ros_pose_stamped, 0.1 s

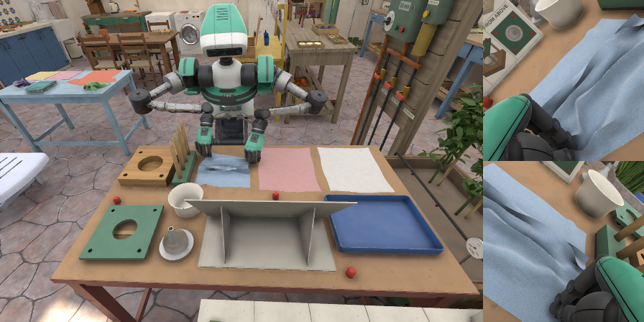R 444 -82 15, 2 0 -100, 99 -15 2, 0, tips 14 49 123, 22 49 125, 4 48 125, -13 47 122, -27 49 109. L 493 117 15, 0 -4 -100, -94 34 -1, 0, tips 14 -42 124, 22 -51 126, 5 -50 125, -13 -47 122, -27 -49 109. Base. Camera 1326 122 696, -77 -4 -63, -2 100 -3
right_pose: {position: {x: 0.4442, y: -0.0823, z: 0.0153}, orientation: {x: 0.758, y: 0.652, z: 0.006, w: 0.008}}
right_gripper: {position: 0.0000}
right_thumb: {thumb_x: 0.0136, thumb_y: 0.0489, thumb_z: 0.1234}
right_index: {index_x: 0.0221, index_y: 0.0490, index_z: 0.1253}
right_middle: {middle_x: 0.0041, middle_y: 0.0475, middle_z: 0.1254}
right_ring: {ring_x: -0.0130, ring_y: 0.0469, ring_z: 0.1217}
right_little: {little_x: -0.0274, little_y: 0.0489, little_z: 0.1095}
left_pose: {position: {x: 0.4934, y: 0.1166, z: 0.0153}, orientation: {x: 0.573, y: -0.819, z: 0.016, w: 0.012}}
left_gripper: {position: 0.0000}
left_thumb: {thumb_x: 0.0141, thumb_y: -0.0418, thumb_z: 0.1242}
left_index: {index_x: 0.0220, index_y: -0.0511, index_z: 0.1259}
left_middle: {middle_x: 0.0047, middle_y: -0.0496, middle_z: 0.1251}
left_ring: {ring_x: -0.0126, ring_y: -0.0466, ring_z: 0.1219}
left_little: {little_x: -0.0272, little_y: -0.0491, little_z: 0.1094}
base: {forward: 0.0000, left: 0.0000, turn_left: 0.000}

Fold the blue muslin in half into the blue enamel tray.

right_pose: {position: {x: 0.4451, y: -0.0822, z: 0.0209}, orientation: {x: 0.758, y: 0.652, z: 0.007, w: -0.008}}
right_thumb: {thumb_x: 0.0156, thumb_y: 0.0369, thumb_z: 0.1234}
right_index: {index_x: 0.0221, index_y: 0.0630, index_z: 0.1263}
right_middle: {middle_x: 0.0041, middle_y: 0.0665, middle_z: 0.1264}
right_ring: {ring_x: -0.0140, ring_y: 0.0738, ring_z: 0.1237}
right_little: {little_x: -0.0304, little_y: 0.0709, little_z: 0.1115}
left_pose: {position: {x: 0.4936, y: 0.1166, z: 0.0189}, orientation: {x: 0.573, y: -0.819, z: 0.016, w: 0.011}}
left_gripper: {position: 0.0005}
left_thumb: {thumb_x: 0.0235, thumb_y: -0.0906, thumb_z: 0.0892}
left_index: {index_x: 0.0171, index_y: -0.0198, index_z: 0.1078}
left_middle: {middle_x: 0.0050, middle_y: -0.0353, middle_z: 0.1164}
left_little: {little_x: -0.0270, little_y: -0.0496, little_z: 0.1093}
base: {forward: -0.0001, left: 0.0000, turn_left: 0.000}
